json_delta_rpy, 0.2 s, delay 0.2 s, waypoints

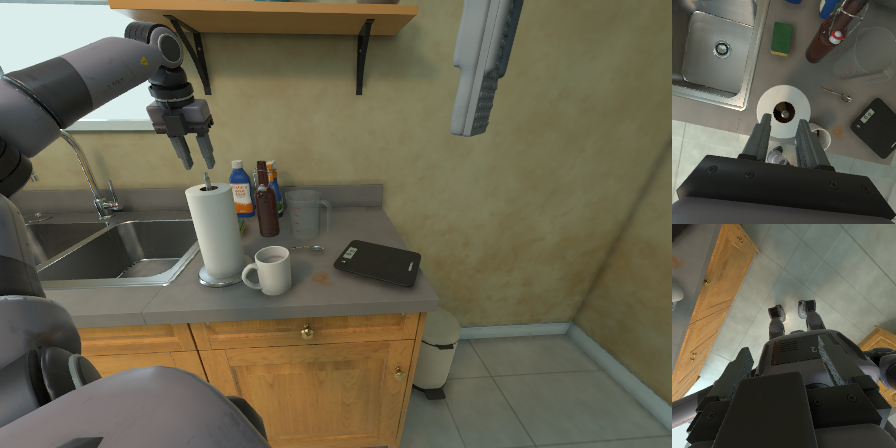R 275 48 1323, 0 0 -100, 0 -100 0, 94. L 343 654 1213, 21 22 -95, 75 -66 1, 36. Camera 127 61 1324, 68 60 -43, 66 -75 0

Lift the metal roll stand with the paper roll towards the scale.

{"right": {"position": {"x": 0.0, "y": 0.1, "z": 0.0}}, "left": {"position": {"x": 3.7, "y": 3.0, "z": -10.0}, "rotation": {"roll": 0.1, "pitch": 0.1, "yaw": 0.0}}}
